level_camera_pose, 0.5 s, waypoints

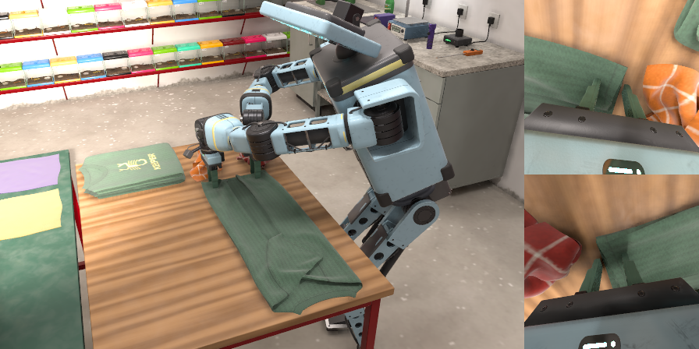R -40 898 1555, 1 100 -6, 36 -6 -93, 36. L -190 898 1494, 2 100 -6, -36 6 93, 40. Base. Camera 1693, -1 50 86, 100 2 0
R490725639501600494536494407036 L452725624502600494464506593040 B500500500

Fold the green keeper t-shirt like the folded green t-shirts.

R490725638501600495536495407025 L453725623503600495464506593026
